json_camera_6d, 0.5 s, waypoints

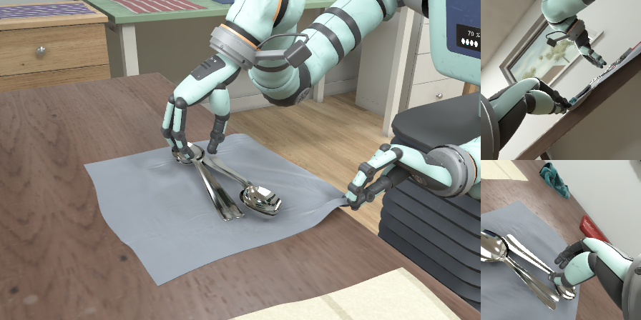R -51 -15 587, -1 90 44, -91 17 -37, 19, tips 13 24 105, 17 55 105, 3 55 105. L 134 47 545, -78 62 -9, 46 66 60, 0, tips 7 -42 103, 20 -41 105, 3 -54 104. Base. Camera 290, 1 -90 -44
{"right": {"position": [-0.051, -0.015, 0.587], "rotation": [0.406, 0.409, -0.817, -0.914, 0.174, -0.367], "gripper": 0.019, "thumb": [0.013, 0.024, 0.105], "index": [0.017, 0.055, 0.105], "middle": [0.003, 0.055, 0.105]}, "left": {"position": [0.134, 0.047, 0.545], "rotation": [-0.432, -0.426, 0.795, 0.457, 0.656, 0.600], "gripper": 0.000, "thumb": [0.007, -0.042, 0.103], "index": [0.020, -0.041, 0.105], "middle": [0.003, -0.054, 0.104]}, "base": [0.000, 0.000, 0.000]}

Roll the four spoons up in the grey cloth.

{"right": {"position": [-0.051, -0.006, 0.592], "rotation": [0.406, 0.409, -0.817, -0.914, 0.174, -0.367], "gripper": 0.018, "thumb": [0.013, 0.023, 0.104], "index": [0.017, 0.055, 0.105], "middle": [0.003, 0.055, 0.105]}, "left": {"position": [0.134, 0.047, 0.545], "rotation": [-0.432, -0.425, 0.795, 0.458, 0.656, 0.600], "gripper": 0.000, "thumb": [0.015, -0.055, 0.099], "index": [0.016, -0.029, 0.100], "middle": [0.004, -0.052, 0.104]}, "base": [0.000, 0.000, 0.000]}
